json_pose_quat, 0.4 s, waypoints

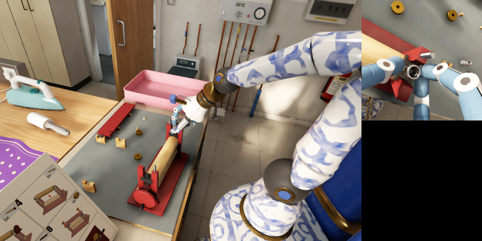R 334 -257 167, 49 -25 -84, -38 -92 5, 16, tips 0 -30 146, 8 4 147, -8 4 147. Base. Camera 390 320 621, -9 -80 -60, -100 6 8
{"arm": {"position": [0.334, -0.257, 0.167], "rotation": [0.079, 0.942, -0.178, 0.274], "gripper": 0.016, "thumb": [0.000, -0.030, 0.146], "index": [0.008, 0.004, 0.147], "middle": [-0.008, 0.004, 0.147]}, "base": [0.000, 0.000, 0.000]}

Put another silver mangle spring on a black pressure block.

{"arm": {"gripper": 0.028, "thumb": [0.000, -0.042, 0.146], "index": [0.010, 0.006, 0.146], "middle": [-0.010, 0.006, 0.146]}}
